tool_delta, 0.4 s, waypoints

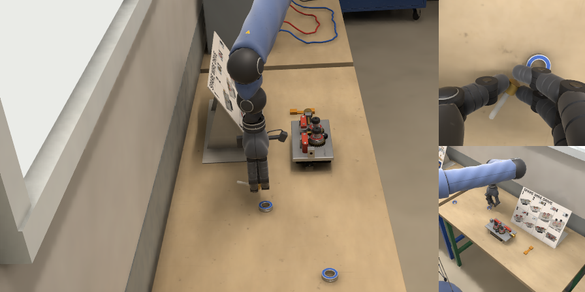R 22 1062 1523, 3 100 2, -4 2 -100, 5, tips 0 -15 175, 15 10 176, -15 16 178. Base. Camera 1124, -4 52 85, 100 8 0

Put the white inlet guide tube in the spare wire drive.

R547492500499498541495t500506498i500498499m500489496 B500500500
